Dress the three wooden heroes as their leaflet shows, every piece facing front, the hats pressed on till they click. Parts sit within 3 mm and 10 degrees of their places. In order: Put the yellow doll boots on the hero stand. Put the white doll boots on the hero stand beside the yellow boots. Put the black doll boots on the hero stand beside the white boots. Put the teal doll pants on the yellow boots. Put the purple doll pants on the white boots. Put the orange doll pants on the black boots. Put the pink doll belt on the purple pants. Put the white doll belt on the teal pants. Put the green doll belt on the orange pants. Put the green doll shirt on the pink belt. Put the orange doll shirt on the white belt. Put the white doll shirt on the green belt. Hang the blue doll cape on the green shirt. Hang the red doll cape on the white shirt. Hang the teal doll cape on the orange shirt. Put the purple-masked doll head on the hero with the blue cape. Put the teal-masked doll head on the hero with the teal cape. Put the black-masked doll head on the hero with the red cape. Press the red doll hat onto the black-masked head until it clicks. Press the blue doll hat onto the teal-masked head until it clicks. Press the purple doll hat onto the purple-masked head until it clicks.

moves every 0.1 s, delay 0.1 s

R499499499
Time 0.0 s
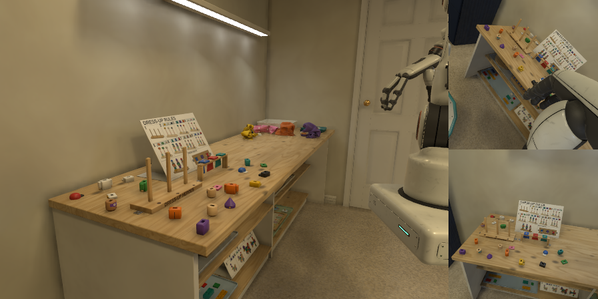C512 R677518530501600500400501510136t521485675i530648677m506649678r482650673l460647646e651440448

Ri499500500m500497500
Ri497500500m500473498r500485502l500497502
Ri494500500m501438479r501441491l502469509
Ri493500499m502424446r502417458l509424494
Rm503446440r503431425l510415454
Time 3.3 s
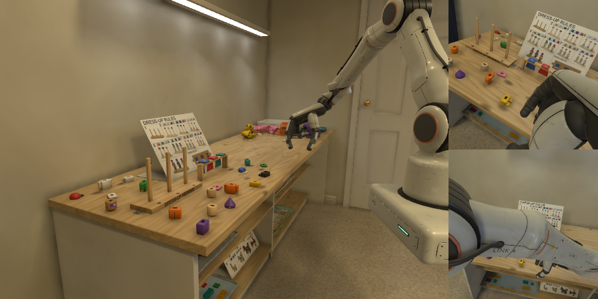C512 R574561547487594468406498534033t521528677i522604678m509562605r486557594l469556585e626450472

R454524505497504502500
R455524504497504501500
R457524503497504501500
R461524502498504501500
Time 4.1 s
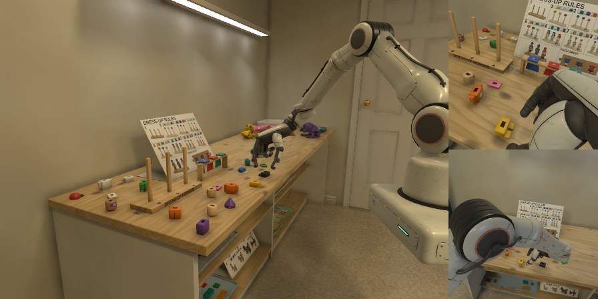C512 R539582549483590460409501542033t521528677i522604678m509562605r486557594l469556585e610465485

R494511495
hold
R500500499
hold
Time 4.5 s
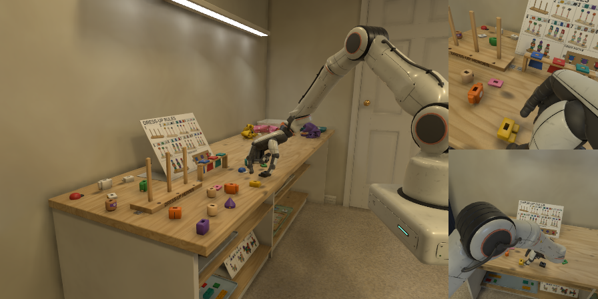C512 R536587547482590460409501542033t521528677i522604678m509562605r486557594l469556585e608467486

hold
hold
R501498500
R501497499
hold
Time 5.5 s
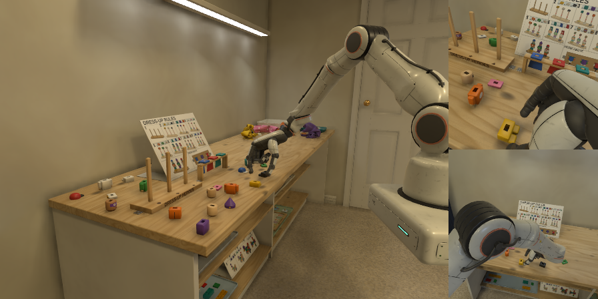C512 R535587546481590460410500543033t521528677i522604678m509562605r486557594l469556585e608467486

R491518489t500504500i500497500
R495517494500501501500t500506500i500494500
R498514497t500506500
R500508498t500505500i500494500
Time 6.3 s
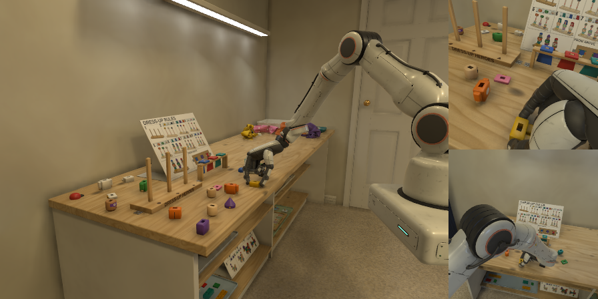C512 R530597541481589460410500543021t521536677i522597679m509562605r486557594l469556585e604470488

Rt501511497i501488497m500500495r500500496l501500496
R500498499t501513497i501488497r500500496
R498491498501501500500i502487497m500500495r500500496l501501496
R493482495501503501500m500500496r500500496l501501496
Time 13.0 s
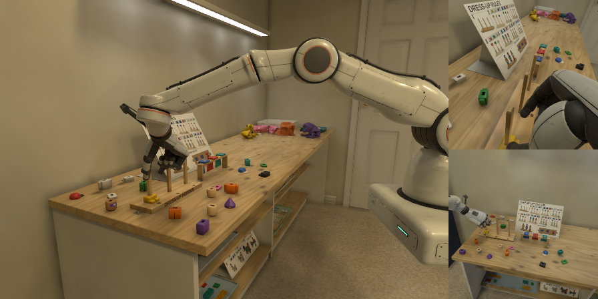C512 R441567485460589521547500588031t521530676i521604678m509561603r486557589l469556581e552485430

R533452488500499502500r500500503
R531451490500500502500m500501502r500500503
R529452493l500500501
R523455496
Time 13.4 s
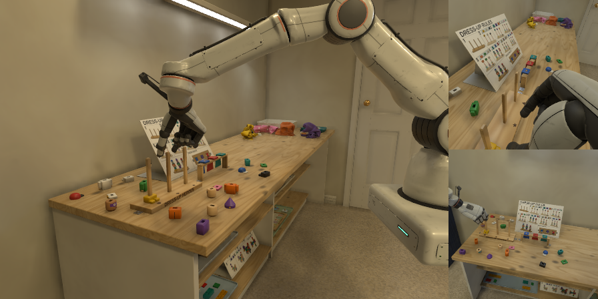C512 R454546480456587521545501589031t521530676i521604678m509562605r486557593l470556584e568462427

R517462498499502498500
R514474499499502497500
R511485499499501496500
R506493499
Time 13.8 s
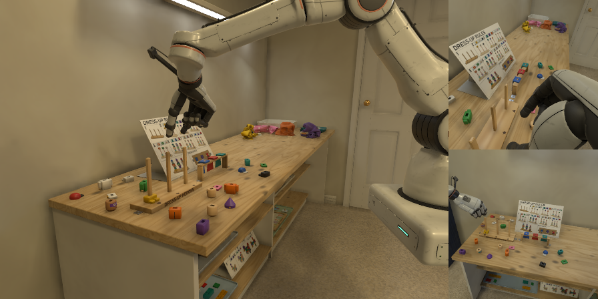C512 R461532479459589521547501588031t521530676i521604678m509562605r486557593l469556585e577453426

R502498500
hold
hold
hold
B505499496
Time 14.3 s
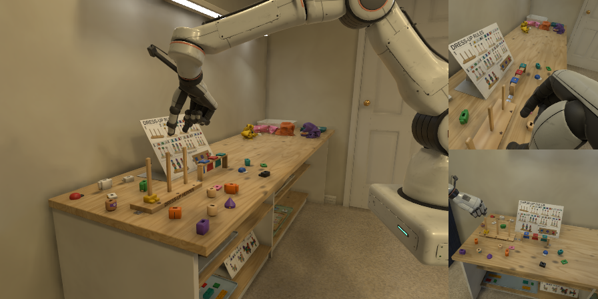C512 R462532479460589521547501588031t521530676i521604678m509562605r486557593l469556585e577453426

B515497489
B527495480
B537493472
B546491464
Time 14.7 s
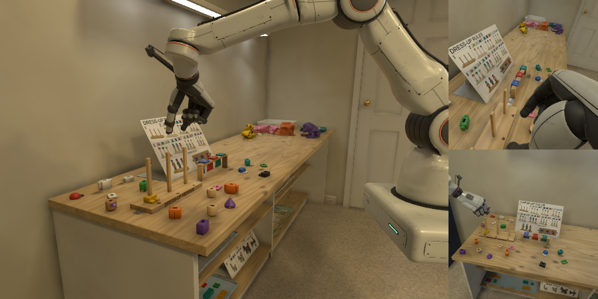C512 R459531486461589522550500587031t521530676i521604678m509562605r486557593l469556585e572453430

B554489459
B559487454
B563486451
B563486451
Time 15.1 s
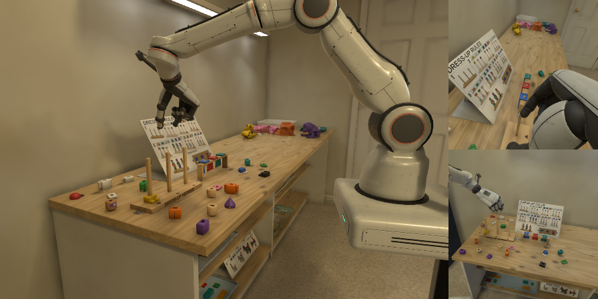C512 R446531516464589527560500580031t521530676i521604678m509562605r486557593l469556585e552453446

B562487452
B559487454
B556488456
B549490462
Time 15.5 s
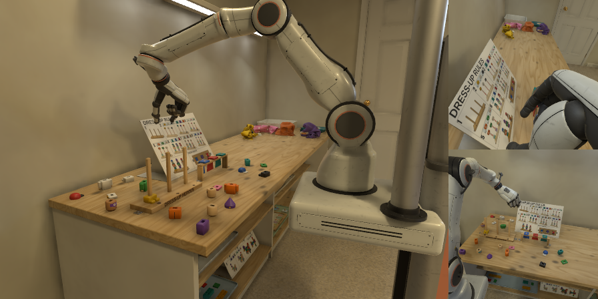C512 R436531553468589532571500570031t521530676i521604678m509562605r486557593l469556585e531453469

B540492469
B530494477
R502498499 B519496485
hold
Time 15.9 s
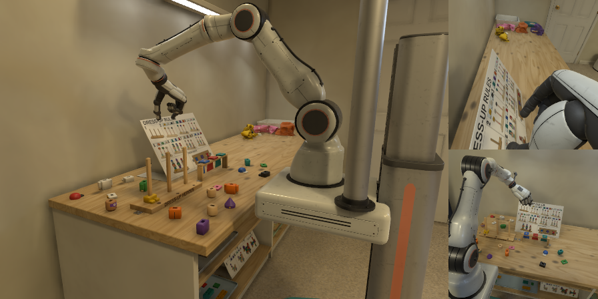C512 R432532579471590534577501563031t521530676i521604678m509562605r486557593l469556585e519453486

hold
hold
hold
hold
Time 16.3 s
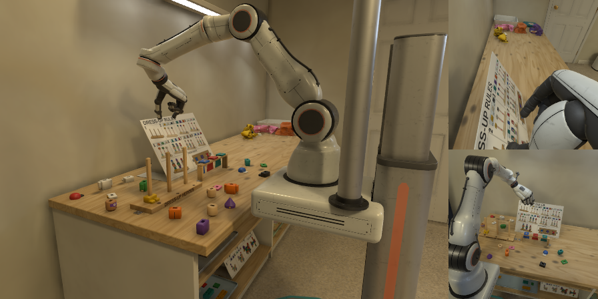C512 R433531581472589535578501562031t521530676i521604678m509562605r486557593l469556585e518453487

hold
hold
R494500490499499499500t500499500i500501500
R486503480498499497500
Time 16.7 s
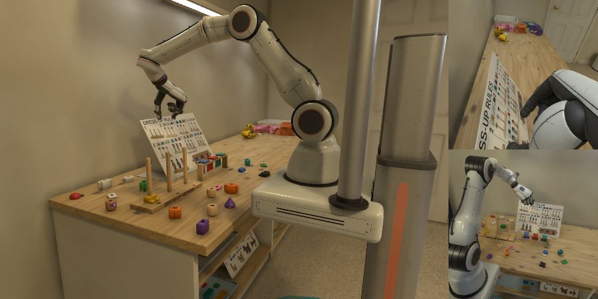C512 R432531581472589535578500562031t521530676i521604678m509562605r486557593l469556585e517453487

R478512469497499496500
R474521463497498496500
R472527458497498495500i500499500
R472528458497499495500
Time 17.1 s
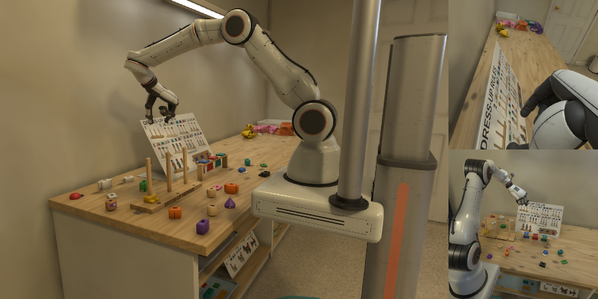C512 R424537569476592531577499564033t521529676i522605678m509562605r486557593l469556585e511457485

R471532461497499496500
R471537465498498497500
R473543474500498500500
R475547483501497502500
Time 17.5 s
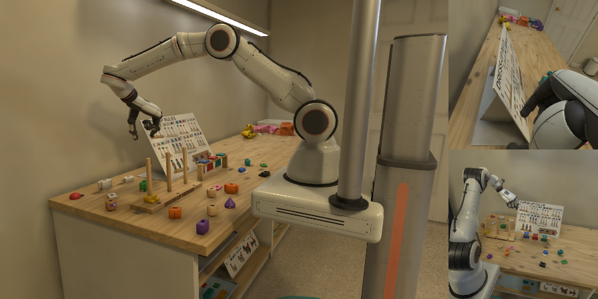C512 R411551552482594527576495565032t521529676i522604678m509562605r486557593l469556585e498468481

R478550492503497505500
R481551497504497508500
R485544502503497509500
R488538504502498507500
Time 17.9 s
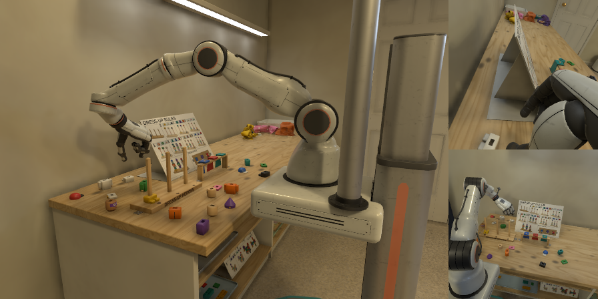C512 R401573547476592531574496567032t521529676i522604678m509562605r486557593l469556585e490480479

R492528506501498505500
R495521507
R498510506
hold
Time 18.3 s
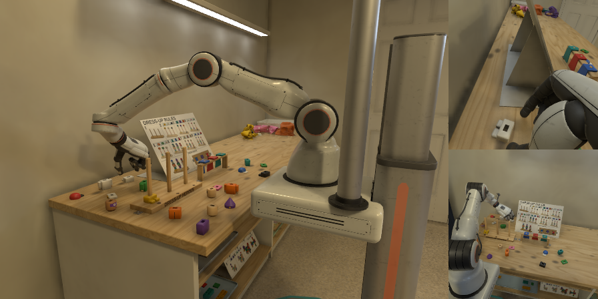C512 R396587549470590533572499569032t521529676i522604678m509562605r486557593l469556585e486487480

hold
hold
hold
hold
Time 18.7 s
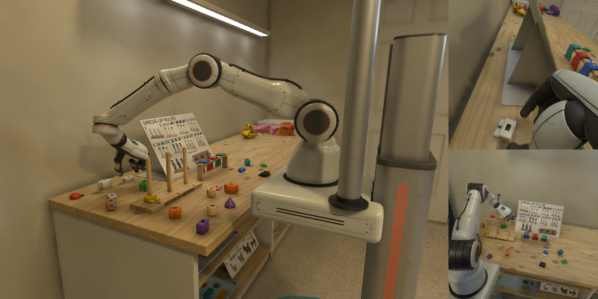C512 R396588549469590532572500569032t521529676i522604678m509562605r486557593l469556585e486488481

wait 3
R497504508
R493509515
R494514515
R495515510t500502501i500497500
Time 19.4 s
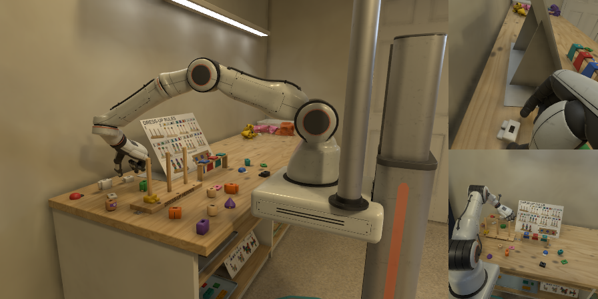C512 R394590553470590532572500569032t521529676i522604678m509562605r486557593l469556585e485492483

R497515505t500504501i500495500
R499513502t500505500i500494500
R501506501t500506500i500494500
Rt500505500i500494500
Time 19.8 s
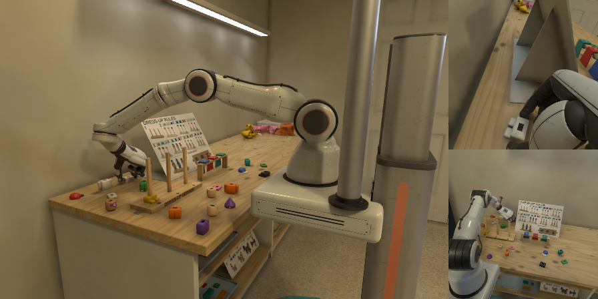C512 R392597555470590532572500569027t522533677i522600678m509562605r486557593l469556585e483499484

Rt499504500i499494500
R501500500t499501499i499498499
Rt500506498i501494498m500500499r500500499l501500499
R501500500500499500500t500511497i501490497m500499495r500500496l501501496
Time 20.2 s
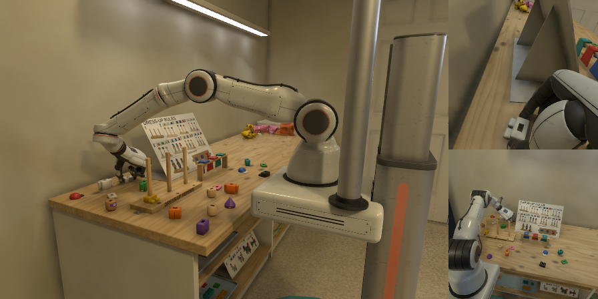C512 R392597556469589532572500569022t522535677i521596678m509562605r486557593l469556585e483499484

Rt500514497i501488497
Rm500500495r500500496l501501496
R502498500t500507499i501494499m500500495r500500496l501501497
R502489500500499500500t500505499i501495499r500501496l500501497
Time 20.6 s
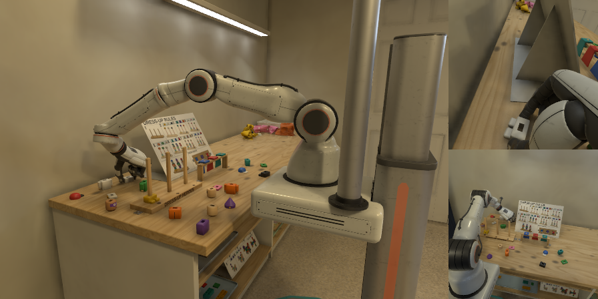C512 R392597555469590532572500570020t522537676i521595678m509562599r486557589l470557580e483498484

R502479498501496499500m500500496r500501496l500500497
R503471495502488498500t500506499m500501496r500501496l500501497
R507470492502480496500t500508499i501493499m500501496r499501496l500501497
R511470489502475496500t500509498i501492498m500501497l500501497
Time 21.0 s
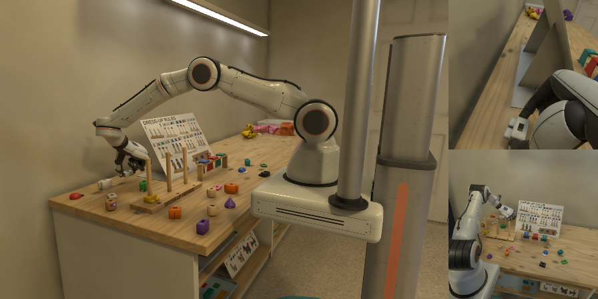C512 R393588554467590529562497579021t521536676i521595678m509562594r486558583l470558576e486490483

R513475487501473496500t500511498i501490498m500501497r499501497l500501497
R515477486500471497500t501511497i502488497r500502498
R516478486499470498500t501512497m500501498
R517478487498470499500r500502499
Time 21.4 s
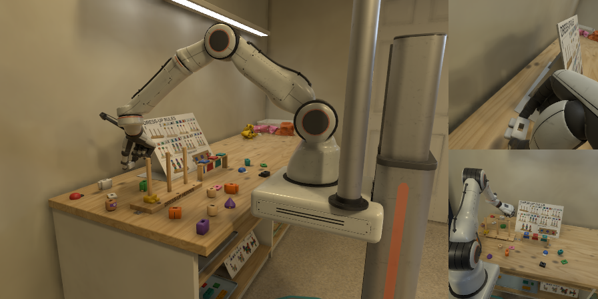C512 R398578548462591516524493597021t521537676i522595678m509563590r486560580l469559573e499467481

R517478487498469500500t501512498
R517478488499469500500
R517480488499469501500
R516482487498469502500
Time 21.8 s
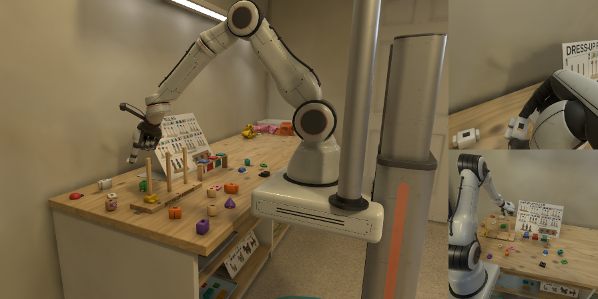C512 R404569541461592497477494597021t521537676i522595678m509564589r486561580l469559572e516452481

R517484487498469502500
R517485488499469502500
R518487488500470503500
R519489488500470503500
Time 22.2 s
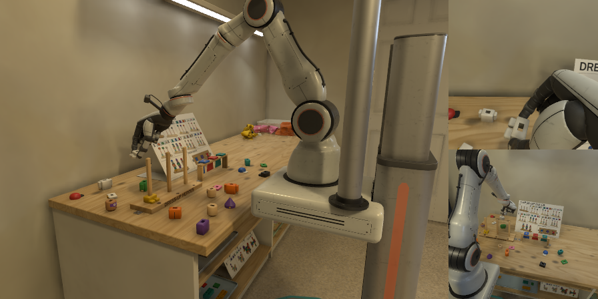C512 R411563534465591479436493577021t521537676i522595678m509564589r486561580l469559572e528445483

R518487488500469504500
R517486489500469505500
R516485489500469505500
R516485489500469504500
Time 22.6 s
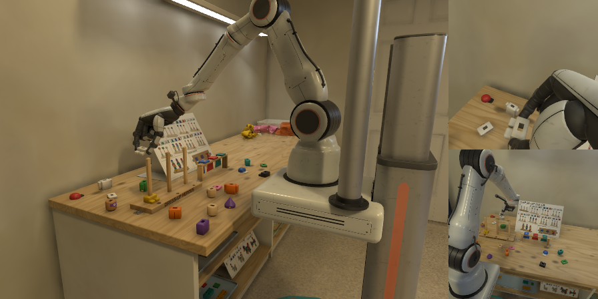C512 R419557527473590466409488540021t521537676i522595678m509564589r486561580l469559572e534444487

R516485489500469502500
R515487489500469501500t503512497i501488497
R516488489501469499500
R516490489501470498500
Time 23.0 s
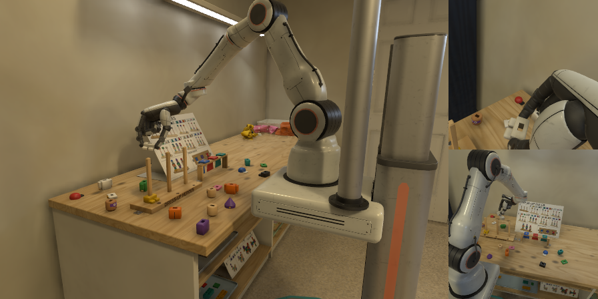C512 R427552521488591459401485495021t522537676i522595678m509564589r486561580l469559572e533446493

R516490489501469496500
R515493490501469495500
R515494489501469494500t500512498
R515496489501471494500
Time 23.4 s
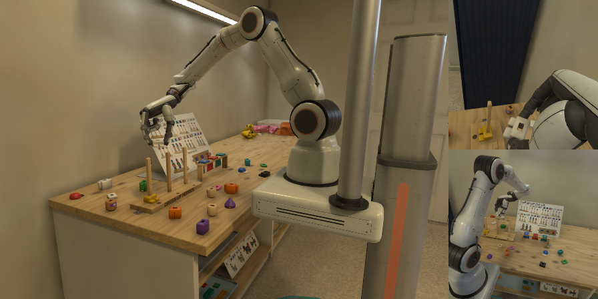C512 R436549516512592463413492451021t523537676i521595678m509564589r486561580l469559572e527451497

R514496490501471494500
R511498492500473494500
R509501493500477495500
R506505495500482496500
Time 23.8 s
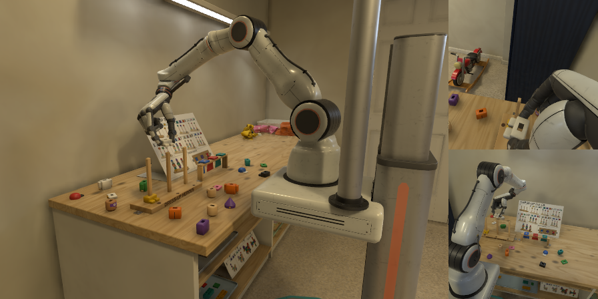C512 R444548513533591474440499420021t522537677i522595678m509564589r486561580l469559572e518458499

R504507496500487497500
R502505498500493498500
Rt500510498i501490498
Rt499509498i501492498
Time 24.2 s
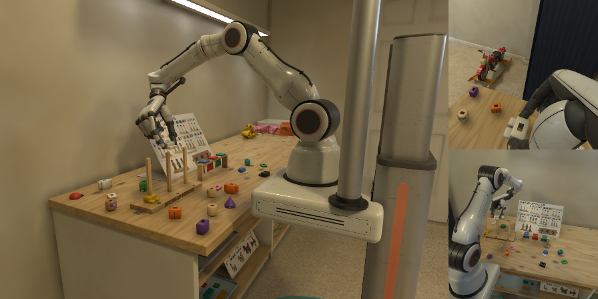C512 R446550512540590481454502411021t522537677i521595678m509564589r486561580l469559572e513462499

R500500500t499505499i500495499
Ri501495499m500500501r500500501l501500501
Rm500499502r500499502l501499501
Rl501499502
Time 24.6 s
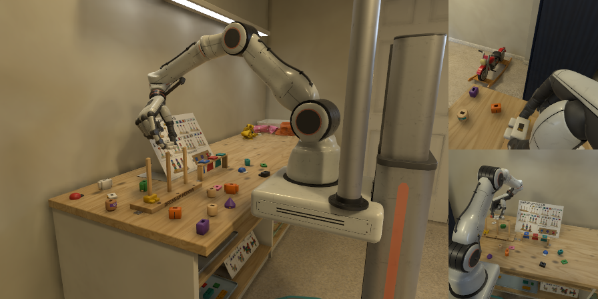C512 R445550512540590481454501411022t521536677i521596678m509564590r486561580l469559573e512462499

R500500499
hold
Rm500500501
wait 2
R500505499501501501500
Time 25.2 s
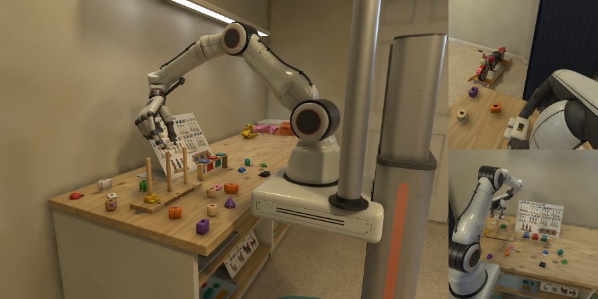C512 R445550511540590480454501411022t521536677i522596678m509563592r486560582l469558574e512462499

R500510499502502502500
R501512500t501506499
R501512500t501507499i501493499
R501519500t501506499i501494499m500501499r500501499l500500499
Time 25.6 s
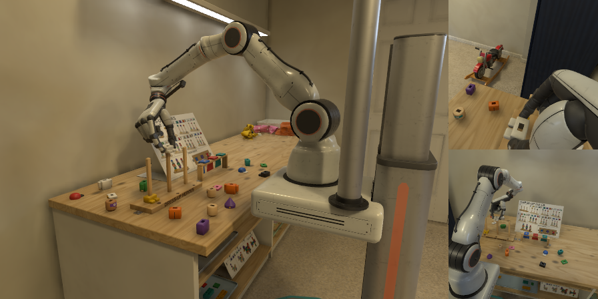C512 R445554511538590481452502412022t521537677i522596678m509563592r486560582l469558574e512462499

R501527499t500505499i500495499r500500499
R501535499t500507499i500495499l501500500
R502542499t501508498i501494498l501500500
R501544499t501510498i501492498m500500499r499501499l500501499
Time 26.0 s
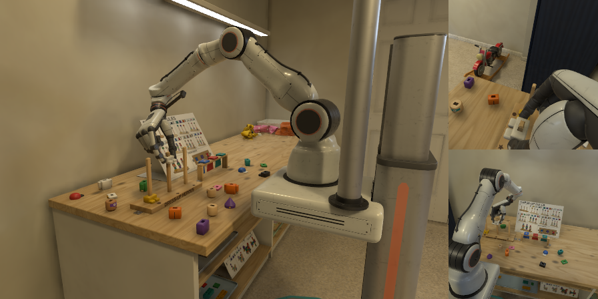C512 R445565511539590481452502412022t521536677i521595678m509564591r486560581l469558574e510466501

R501544500t501511497i501491498
R501539499t502512497i501490498m500500499
R501533499t502513497i502489498m500500499r500501499
R501524499
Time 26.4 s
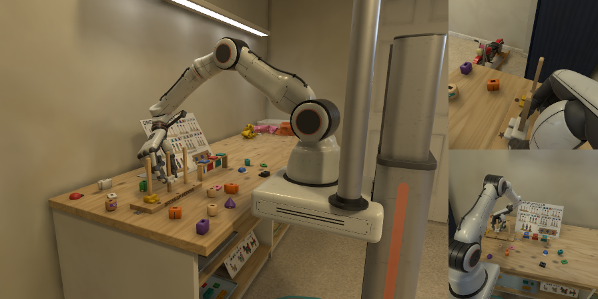C512 R445584511539590481452502412022t521537676i521595678m509564590r485561580l468559573e505474505

R501517499
R501508499
R501502499
hold
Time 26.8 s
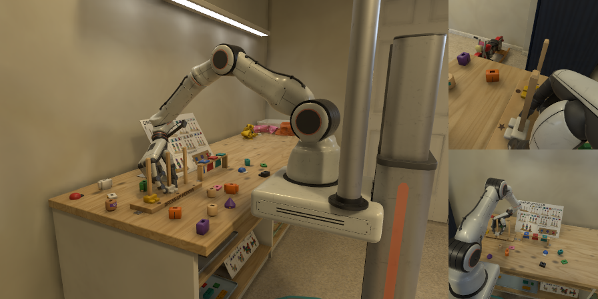C512 R445592511539590481452502412021t521537676i522595678m509564589r486561580l468560573e503478506

R501500500500501500500
hold
R501499499t501509498i501492498
Rt500503499i500497499
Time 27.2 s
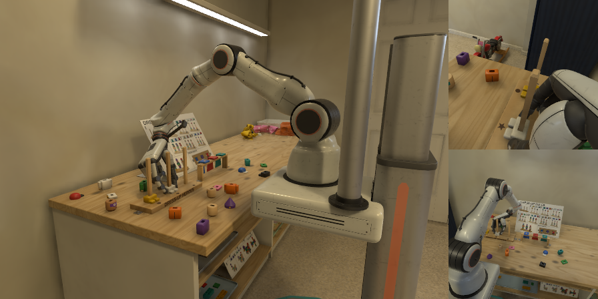C512 R445593512538590481451502413021t522536676i522595678m509564589r486561580l468560573e503478506

R501498499t500499500i500501500
R501497499t500499500
R501495500t500499500i500502500
R501492500t501498500i500503500
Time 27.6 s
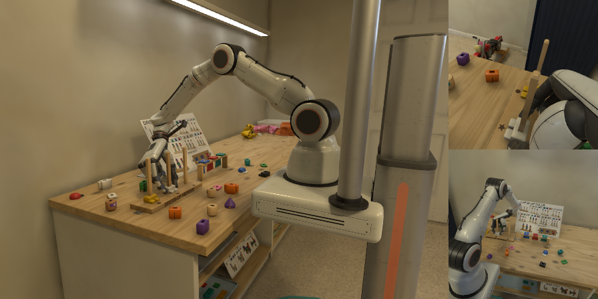C512 R445592511538590481451502413025t521534676i522596678m509564589r486561580l468560573e503477506

R500488500t501495500i500506500m500499502r500499502l500499502
R500481500m500499508r500500505l500500504
R499473501t500498500m500497510r500499506l501499505
R496463505500501500500t500499500i500503500m499499510r500499504l502497508
